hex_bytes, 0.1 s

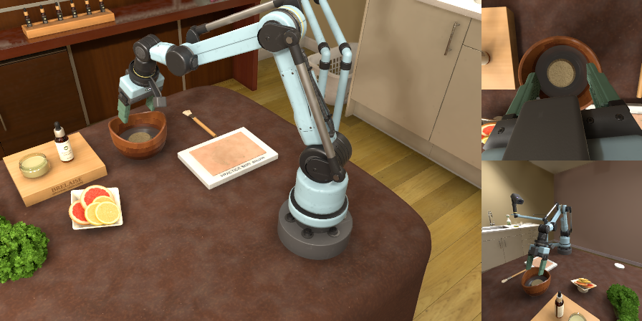R -262 576 938, -29 91 28, 70 0 72, 74. Camera 702, 1 62 79, 100 -1 0

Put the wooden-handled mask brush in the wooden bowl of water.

7E88DA7B97F07FD826A3C
